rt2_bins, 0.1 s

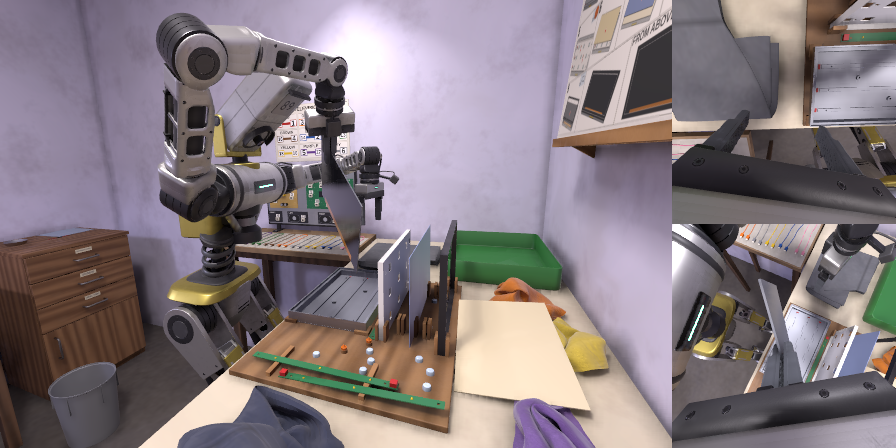R 296 4 402, -18 44 -88, 86 51 8, 2. L 348 271 194, 0 0 -100, -36 -93 0, 92. Base. Camera 550 -805 401, -28 94 -20, 96 28 -4

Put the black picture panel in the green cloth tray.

0 135 134 116 128 131 115 254 127 126 133 124 125 122 97 128 128 128
